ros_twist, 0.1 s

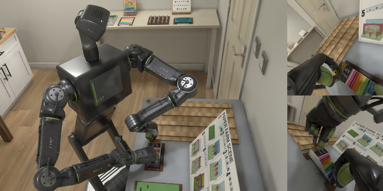R 326 31 42, -2 39 -92, 42 84 34, 0, tips 21 44 80, 18 46 124, 6 44 74, -10 40 66, -22 38 60. L 255 104 70, 1 0 -100, 21 -98 0, 11, tips 16 -33 124, 24 -56 125, 6 -62 125, -9 -41 58, -21 -41 52. Base. Camera 914 -488 1069, -59 51 -63, 69 72 -7

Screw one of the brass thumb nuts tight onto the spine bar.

right_twist: {linear: {x: 0.000, y: 0.000, z: 0.000}, angular: {x: 0.00, y: 0.00, z: 0.00}}
right_gripper: {position: 0.000}
right_thumb: {thumb_x: 0.000, thumb_y: 0.000, thumb_z: 0.000}
right_index: {index_x: 0.000, index_y: 0.000, index_z: 0.000}
right_middle: {middle_x: 0.000, middle_y: 0.000, middle_z: 0.000}
right_ring: {ring_x: 0.000, ring_y: 0.000, ring_z: 0.000}
right_little: {little_x: 0.000, little_y: 0.000, little_z: 0.000}
left_twist: {linear: {x: -0.004, y: 0.000, z: 0.001}, angular: {x: 0.03, y: -0.02, z: -1.86}}
left_gripper: {position: 0.000}
left_thumb: {thumb_x: 0.000, thumb_y: 0.000, thumb_z: 0.000}
left_index: {index_x: 0.000, index_y: 0.000, index_z: 0.000}
left_middle: {middle_x: 0.000, middle_y: 0.000, middle_z: 0.000}
left_ring: {ring_x: 0.000, ring_y: 0.000, ring_z: 0.000}
left_little: {little_x: 0.000, little_y: 0.000, little_z: 0.000}
cmd_vel: {linear: {x: 0.000, y: 0.000}, angular: {z: 0.00}}
